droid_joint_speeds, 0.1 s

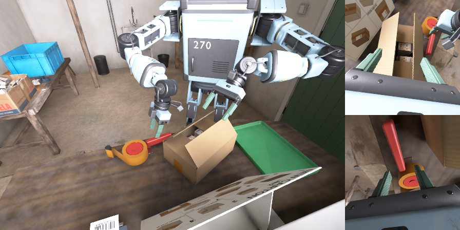R joints 90 24 -103 83 63 -78 -68, 537 -169 97, 23 -23 -95, 72 70 0, 56. L joints 80 43 -87 122 35 -58 54, 477 76 212, 59 -41 -69, -58 -82 -1, 93. Torso joints 502. Base. Camera 1029 85 586, -76 -26 -59, -31 95 -2

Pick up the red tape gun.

[-0.01, -0.03, 0.03, -0.05, 0.00, -0.06, -0.02, 0.49, -0.02, -0.02, 0.01, 0.02, -0.07, -0.09, 0.12, 0.16, -0.003, 0.000, 0.000, 0.00]
